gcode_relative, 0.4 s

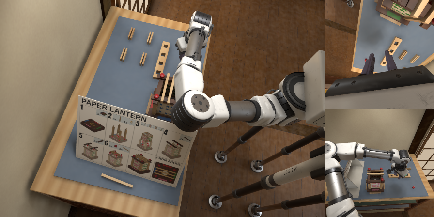R 588 -233 997, 7 -11 -99, 83 56 0, 30. Base. Camera 622 453 1852, 1 -44 -90, -97 -21 10

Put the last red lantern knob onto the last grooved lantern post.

G91 G1 X-12.3 Y-81.4 Z-38.7 A2.2 B1.7 C14.5 S29.9
